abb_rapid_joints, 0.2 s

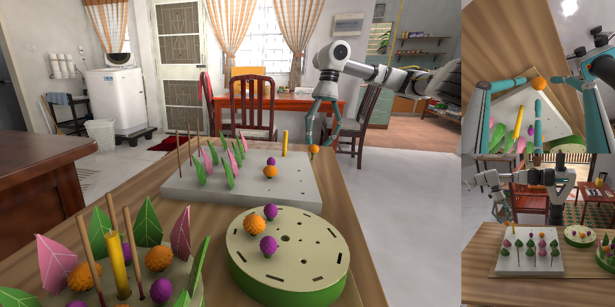R joints 128 102 -101 121 -78 94 81, 388 -382 858, 12 22 -97, -51 85 13, 60, tips 0 -36 199, 32 19 200, -31 18 200. Torso joints 185. Camera 490 442 1105, 22 -91 -35, -97 -23 0
MoveAbsJ [128.1,102.5,-100.8,121.3,-78.2,93.8,80.8], vmax, fine, tool0;
g_MoveTo 60.0;
Set_thumb [0.0,-36.2,199.3];
Set_index [31.9,18.7,199.8];
Set_middle [-31.4,17.9,199.9];
Set_torso [184.7];

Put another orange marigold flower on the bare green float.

MoveAbsJ [126.9,102.6,-101.8,122.2,-79.6,91.9,81.6], vmax, fine, tool0;
g_MoveTo 49.3;
Set_thumb [0.0,-31.2,200.3];
Set_index [26.9,15.7,199.8];
Set_middle [-26.4,14.9,199.9];
